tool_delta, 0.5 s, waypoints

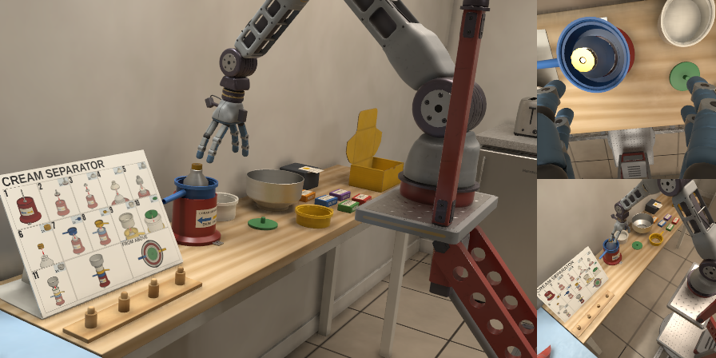R -94 381 1735, -10 99 7, 60 1 80, 126, tips 18 -74 146, 18 74 147, -18 74 147, -18 -74 147. Base. Camera 624, 2 25 97, 100 -8 0

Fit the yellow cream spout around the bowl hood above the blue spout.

R444673562492547522500i500499500m500499500r500500500 B500500500
